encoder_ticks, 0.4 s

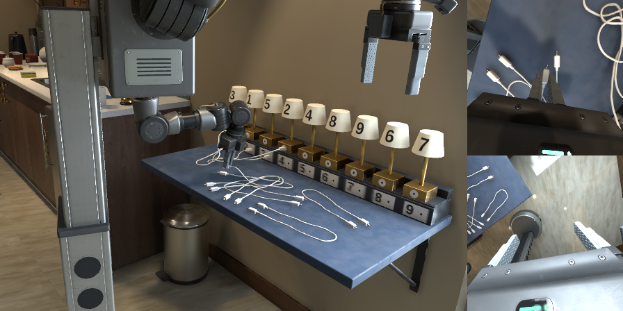R joints -22 133 22 119 -62 30 143, 417 -435 491, 0 0 -100, 0 -100 0, 110. L joints 2 7 1 99 -13 -109 135, 399 329 59, -12 18 -98, 83 56 0, 12. Torso joints 923. Base. Camera -110 -1039 604, 34 88 -33, 94 -35 3
1793,3563,2293,3402,1337,2391,3679,110,2075,2123,2061,3174,1905,811,3579,12,923,0,0,2048

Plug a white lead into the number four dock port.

1793,3563,2293,3401,1338,2391,3679,110,2125,2146,2015,3140,1838,824,3474,0,923,0,0,2048
